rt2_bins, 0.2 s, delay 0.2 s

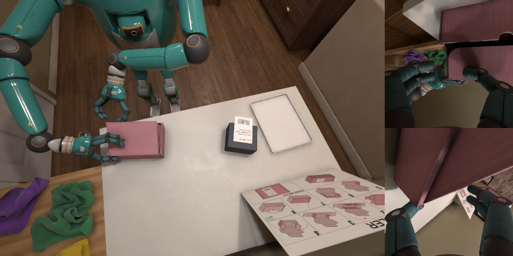R 657 -67 88, 5 85 -52, -52 47 71, 76, tips 0 -50 145, 12 43 147, -12 43 147. L 543 -90 118, 81 -26 -52, 31 95 0, 47, tips 0 33 129, 12 -32 131, -12 -32 130. Base. Camera 836 217 751, -36 2 -93, 7 100 0

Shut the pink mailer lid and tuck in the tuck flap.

0 128 128 128 128 128 128 91 128 128 128 128 129 128 128 128 128 128 128 127 128 128 128 157 128 128 128 128 128 128 128 128 128 128 128 128
